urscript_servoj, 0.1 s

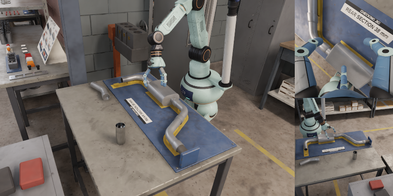R joints -14 5 110 28 44 81, 427 199 129, 14 41 -90, 9 -91 -41, 111, tips 0 -65 146, 54 32 146, -55 31 147. Torso joints 194. Base. Camera 1057 1158 748, -43 -73 -53, -87 49 4
servoj([-0.2387, 0.0856, 1.9160, 0.4938, 0.7747, 1.4198])
rq_move(55)
set_thumb([0.000, -0.065, 0.146])
set_index([0.054, 0.032, 0.146])
set_middle([-0.055, 0.031, 0.147])
set_torso([0.194])
set_base([0.000, 0.000, 0.0000])

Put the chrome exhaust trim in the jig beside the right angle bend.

servoj([-0.2417, 0.1222, 1.9093, 0.6187, 0.6453, 1.2039])
rq_move(87)
set_thumb([0.000, -0.059, 0.146])
set_index([0.043, 0.025, 0.146])
set_middle([-0.045, 0.025, 0.147])
set_base([0.000, 0.000, -0.0003])
